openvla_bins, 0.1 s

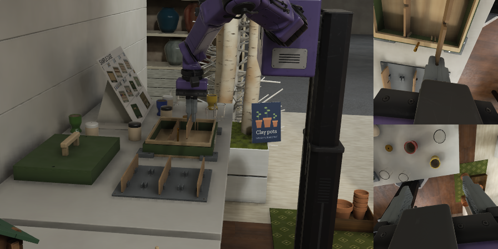R 81 -388 2098, -2 96 28, 10 -28 96, 94. L 15 -23 1529, -1 96 28, 99 4 -10, 3. Base. Camera 533, 2 -96 -28

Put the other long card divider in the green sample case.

128 128 128 128 128 128 255 129 127 148 130 128 128 1 128 128 128
